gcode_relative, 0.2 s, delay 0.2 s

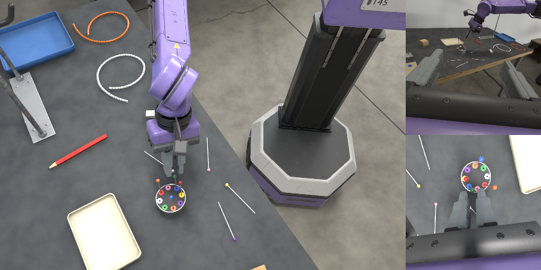R 536 -502 118, 34 -2 -94, 43 -89 17, 15. L 521 25 274, 0 -100 -7, -100 0 -1, 94. Camera 845 -414 785, -51 -4 -86, -10 100 1

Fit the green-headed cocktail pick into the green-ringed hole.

G4 P0
